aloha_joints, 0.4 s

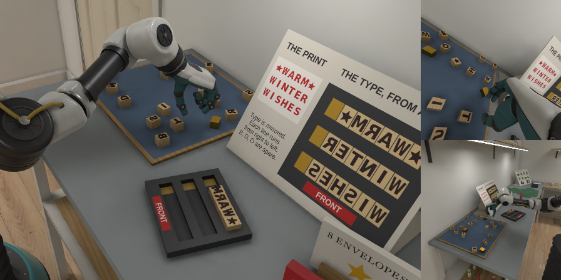R joints 8 54 102 29 -74 44, 475 -523 79, 0 0 -100, 84 -55 0, 33, tips 15 23 124, 24 71 125, 7 71 125, -10 40 65, -22 39 60. Torso joints 312. Base. Camera -248 -981 635, 70 39 -60, 53 -85 6
[0.135, 0.935, 1.777, 0.512, -1.286, 0.768, 0.34, 0.015, 0.023, 0.124, 0.024, 0.071, 0.125, 0.007, 0.071, 0.125, -0.010, 0.040, 0.065, -0.022, 0.039, 0.060, 0.312, 0.000, 0.000, 0.000]

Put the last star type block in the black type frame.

[0.119, 0.954, 1.774, 0.527, -1.265, 0.778, 0.34, 0.015, 0.022, 0.124, 0.024, 0.071, 0.125, 0.007, 0.071, 0.126, -0.010, 0.040, 0.065, -0.021, 0.039, 0.060, 0.312, 0.016, 0.024, 0.031]
